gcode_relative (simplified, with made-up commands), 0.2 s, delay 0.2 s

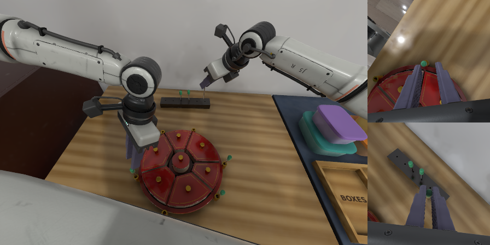R 625 53 927, 38 43 -82, 75 -66 1, 11. L 271 207 883, -28 23 -93, 64 77 0, 27. Base. Head 14 52. Camera 143 19 1275, 60 15 -78, 25 -97 0

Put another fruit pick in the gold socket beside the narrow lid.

T1 G91 G1 X-58.7 Y5.3 Z0.0 A0.5 B-0.2 C12.1 S0.4
T2 G91 G1 X55.6 Y-6.2 Z0.0 A-3.3 B-3.4 C-1.5 S30.5
